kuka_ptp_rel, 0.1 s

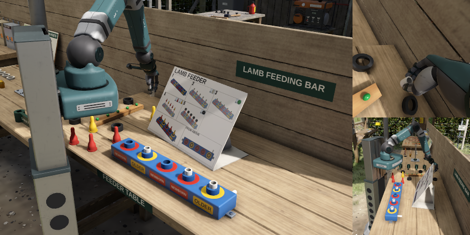R joints -47 50 107 -13 0, 438 432 86, 0 0 -100, 68 73 0, 17, tips 15 29 124, 24 60 125, 6 61 125. Torso joints 768. Base. Camera -115 -1167 698, 36 84 -41, 92 -39 1

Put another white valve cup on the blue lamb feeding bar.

PTP_REL {A1 0.02, A2 -1.26, A3 1.02, A4 0.24, A5 -0.01}
GRIP(1.6)
SET_middle({middle_x 0.1, middle_y -1.0, middle_z -0.3})
